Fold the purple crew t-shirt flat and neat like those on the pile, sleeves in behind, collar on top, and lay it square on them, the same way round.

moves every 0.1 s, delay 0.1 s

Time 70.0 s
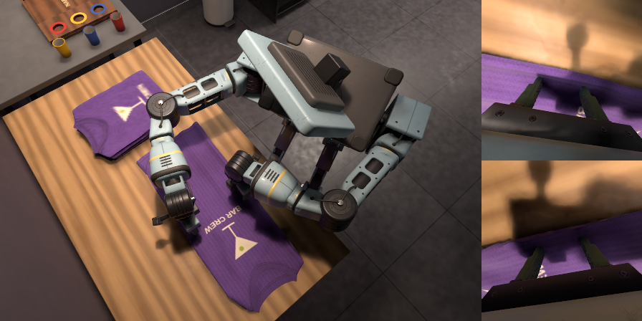C564 R455775326500600500442500582070e437715402 L498775357500600500558500419068e564712318

hold
hold
R500504500500500499494 L500504499500500499494
hold
R500505500500500500495 L500504500500500500495
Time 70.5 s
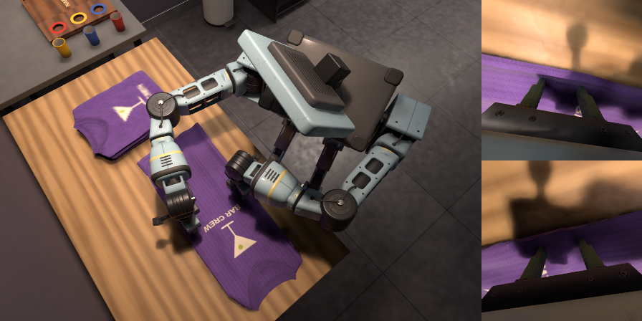C564 R455775326500600500442500581059e437715401 L498775357500600500558500419059e564712318

hold
R500504500500500500494 L500504499500500499494
hold
R500504500500500499494 L500504499500500500494
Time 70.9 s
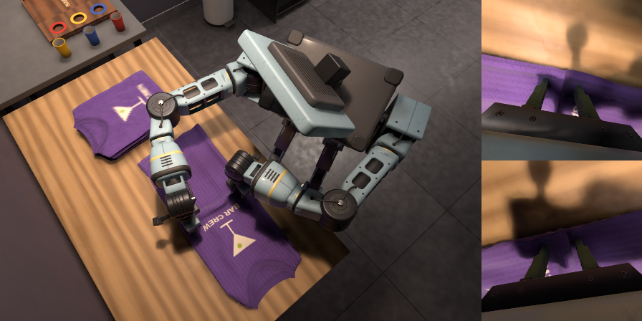C564 R455775326499600500442499581049e437715401 L498775357500600500558500419049e564712318

hold
hold
R499504500500500500495 L500504500500500499494
hold
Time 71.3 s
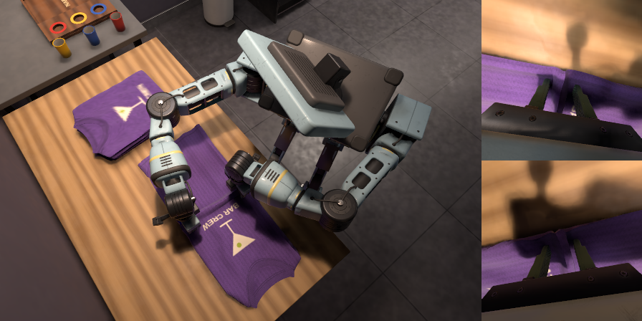C564 R455775326500600500442500581043e437715402 L498775357499600500558500418043e564712318

R500504500500500500494 L500504500500500500495
hold
hold
R500504500500500500494 L500504499500500499494
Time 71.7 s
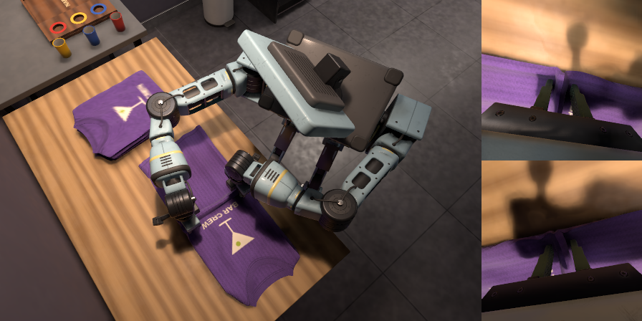C564 R455775326500600500442500581033e437715402 L497775357499600500558500419033e564712318

hold
hold
R499504500500500499494 L500505499500500500494
hold
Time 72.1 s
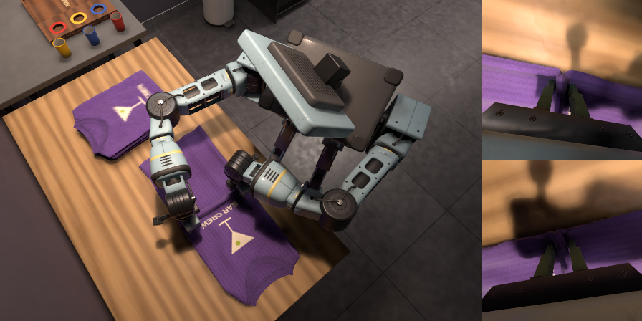C564 R455775326500600500442500581022e437715402 L497775357500600500558500418022e564712318

hold
R500504500500500500494 L500505499500500499494
hold
hold
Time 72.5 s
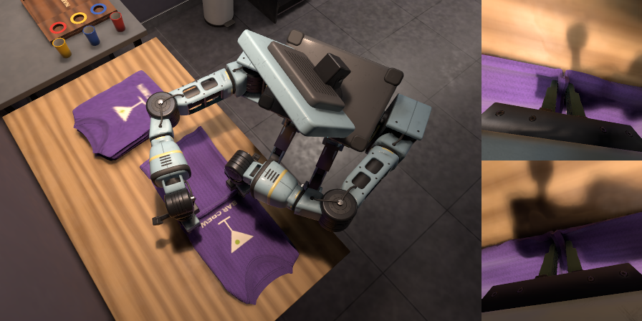C564 R455775326500600500442500581016e436715402 L497775357500600500558500418017e564712318

R500504499500500500494 L500505499500500500494
hold
R499504500
R499504500500500500496 L501505500500500499496
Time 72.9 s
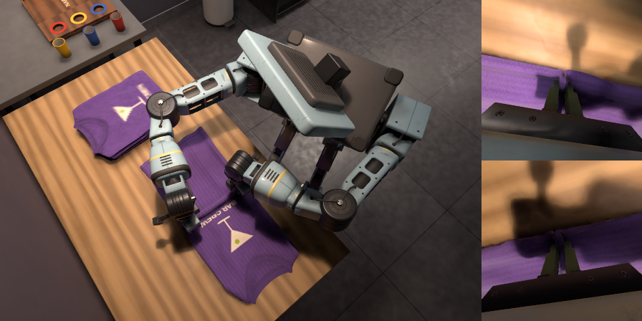C564 R455775326500600500442500581012e437715402 L497775357500600500558500418012e564712318

R499504500500500500496 L501505500500500499496
hold
hold
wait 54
R499498500 L501499499
